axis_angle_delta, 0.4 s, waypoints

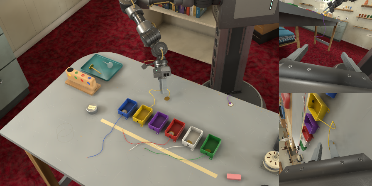R 443 -515 898, 73 -1 -68, -65 -33 -69, 24. L 474 137 744, -14 -98 -13, -99 14 -3, 110. Camera 1514 -609 2062, -68 -2 -73, 7 99 -8

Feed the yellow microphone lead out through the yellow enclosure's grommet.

right position: -1.0 0.1 1.0; rotation: -0.77 0.13 0.63 0.4
left position: 0.0 0.0 0.0
